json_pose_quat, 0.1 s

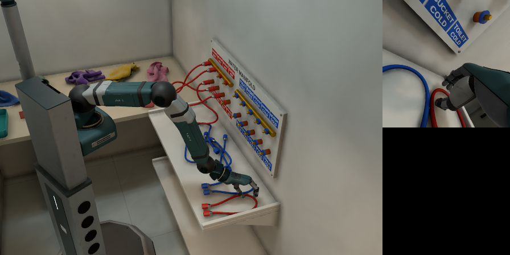R 428 -582 808, 20 -34 -92, 47 -79 40, 35, tips 14 22 125, 21 71 126, 4 72 126. Base. Camera -600 -1247 2046, 58 56 -59, 70 -72 0
{"arm": {"position": [0.428, -0.582, 0.808], "rotation": [0.195, 0.944, 0.263, 0.053], "gripper": 0.035, "thumb": [0.014, 0.022, 0.125], "index": [0.021, 0.071, 0.126], "middle": [0.004, 0.072, 0.126]}, "base": [0.000, 0.000, 0.000]}

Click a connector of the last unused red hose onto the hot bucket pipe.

{"arm": {"position": [0.440, -0.557, 0.805], "rotation": [0.194, 0.939, 0.279, 0.057], "index": [0.021, 0.072, 0.126], "middle": [0.004, 0.071, 0.126]}}
